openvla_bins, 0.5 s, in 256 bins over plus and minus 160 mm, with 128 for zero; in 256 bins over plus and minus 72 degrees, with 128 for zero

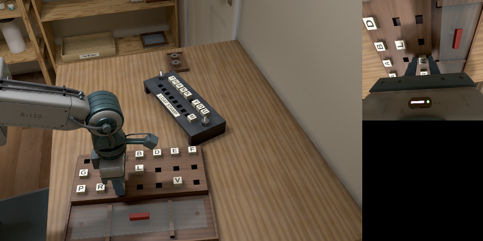R -145 150 801, 2 73 68, 9 67 -73, 30. Camera 697, -2 -73 -68

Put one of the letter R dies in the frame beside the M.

128 130 130 128 128 128 27
